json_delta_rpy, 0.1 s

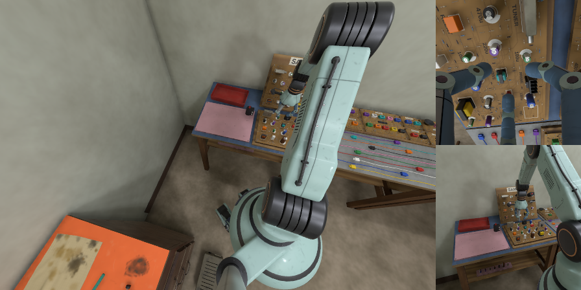R 311 -429 97, -2 0 -100, 6 -100 0, 48, tips 0 -32 147, 28 16 147, -28 16 147. Base. Head -32 61. Camera 29 176 728, 41 -26 -87, -53 -85 0

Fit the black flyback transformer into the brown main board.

{"arm": {"position": {"x": 23.2, "y": 14.8, "z": 3.1}, "rotation": {"roll": -0.1, "pitch": -0.2, "yaw": 8.2}}}
